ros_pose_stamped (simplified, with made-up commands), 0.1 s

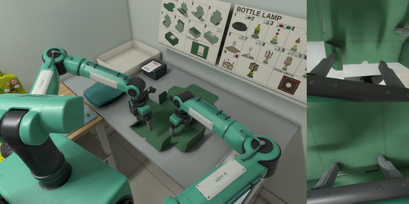R 600 -44 16, 3 14 -99, 98 -18 0, 90. L 508 93 61, -3 -13 -99, -33 -93 13, 100. Base. Camera -18 -377 837, 58 45 -67, 57 -82 -5
right_pose: {position: {x: 0.5996, y: -0.0438, z: 0.0158}, orientation: {x: -0.767, y: -0.638, z: -0.055, w: 0.045}}
right_gripper: {position: 0.0899}
left_pose: {position: {x: 0.5077, y: 0.0934, z: 0.0609}, orientation: {x: 0.983, y: -0.168, z: -0.003, w: 0.067}}
left_gripper: {position: 0.0996}
base: {forward: 0.0000, left: 0.0000, turn_left: 0.000}

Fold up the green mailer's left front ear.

right_pose: {position: {x: 0.5992, y: -0.0434, z: 0.0001}, orientation: {x: -0.769, y: -0.636, z: -0.056, w: 0.044}}
right_gripper: {position: 0.0900}
left_pose: {position: {x: 0.5100, y: 0.0961, z: 0.0871}, orientation: {x: 0.951, y: -0.304, z: -0.002, w: 0.058}}
base: {forward: 0.0000, left: -0.0001, turn_left: 0.000}
